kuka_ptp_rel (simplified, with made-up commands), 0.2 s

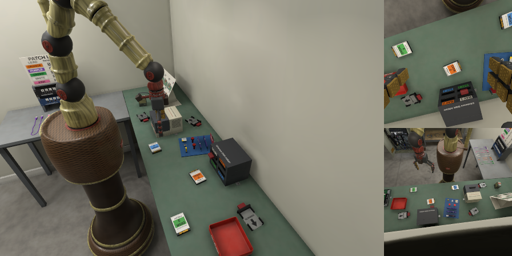R joints 24 7 17 113 0 43 -24, 462 -187 428, 0 0 -100, 0 100 0, 132. Torso joints 489. Base. Camera 519 -1020 1036, 9 79 -60, 99 -13 -2

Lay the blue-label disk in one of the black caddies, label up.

PTP_REL {A1 -2.03, A2 -0.13, A3 1.52, A4 1.69, A5 -0.06, A6 -3.03, A7 6.06}
GRIP(92.0)
